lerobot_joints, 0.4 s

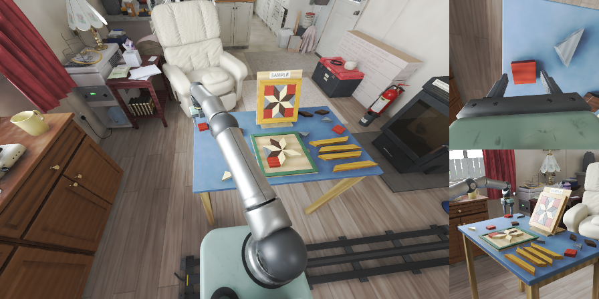R joints -16 72 0 33 0 75 3, 741 206 40, 0 0 -100, 23 -97 0, 70. Torso joints 463. Base. Camera 8 142 689, 62 -6 -78, -10 -99 0
{"j1.pos": -16.3, "j2.pos": 71.6, "j3.pos": 0.1, "j4.pos": 33.0, "j5.pos": 0.0, "j6.pos": 75.3, "j7.pos": 3.2, "grip.pos": 64, "t1.pos": 463.4, "forward.pos": 0.0, "left.pos": 0.0, "turn_left.pos": 0.0}

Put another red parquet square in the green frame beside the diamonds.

{"j1.pos": -16.3, "j2.pos": 72.5, "j3.pos": 0.1, "j4.pos": 32.9, "j5.pos": 0.0, "j6.pos": 74.5, "j7.pos": 3.2, "grip.pos": 64, "t1.pos": 463.5, "forward.pos": 0.0, "left.pos": -0.1, "turn_left.pos": 0.0}
